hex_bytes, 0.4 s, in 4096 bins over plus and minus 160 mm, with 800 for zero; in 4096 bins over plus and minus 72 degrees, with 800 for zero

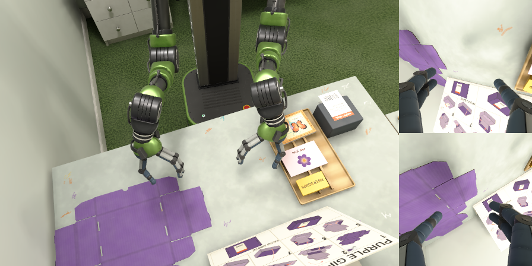R -171 844 303, 40 74 -54, 91 -41 12, 86, tips 0 -52 145, 12 51 146, -12 51 146. L 121 863 351, -35 78 -52, 93 37 -7, 106, tips 0 62 146, 12 -61 147, -12 -61 147. Base. Camera 974, -7 88 47, 100 8 0

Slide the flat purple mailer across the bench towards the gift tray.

7FF7FA8008008008005168008008008008008008008008007D17DA82D7DA7B679A28E800800800800800800800800800800800800
